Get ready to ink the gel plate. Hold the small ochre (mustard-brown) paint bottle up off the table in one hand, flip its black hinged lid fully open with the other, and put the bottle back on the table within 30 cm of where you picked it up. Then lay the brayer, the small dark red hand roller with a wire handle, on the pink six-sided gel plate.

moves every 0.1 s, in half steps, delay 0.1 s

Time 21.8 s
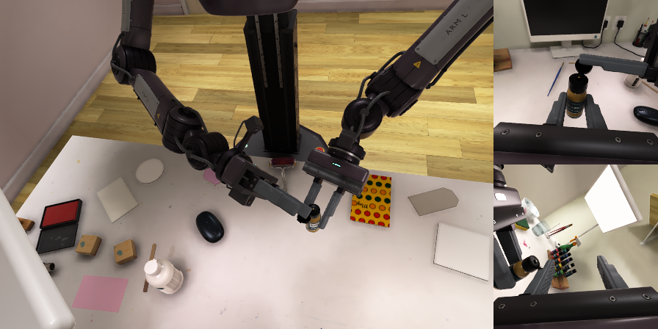C554 R503608300577501436473410467066e407606408 L507634305449542425417500556027e599559383

hold
R498496506
hold
hold
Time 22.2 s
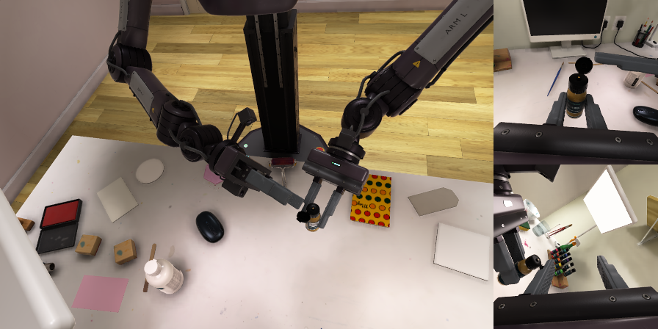C554 R500607303576501436473409467066e404607410 L507634305449542425417500556027e599559383

Re497494492
Re483480483
Re476470476
Re478466476
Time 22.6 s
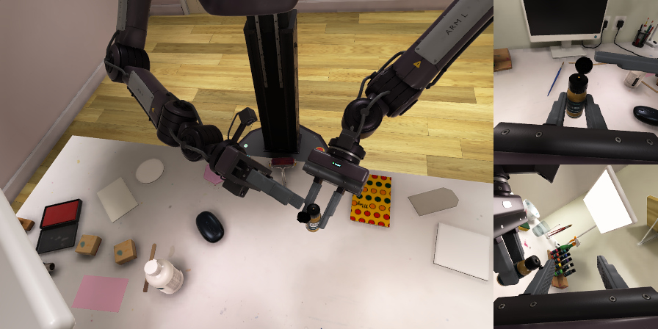C554 R501606303577501436473409467066e402605409 L507634305449542425417500556027e599560383

Re480464474
Re482462474
R486494519e472472494 L496516494
R466488543e454486522 L494542479
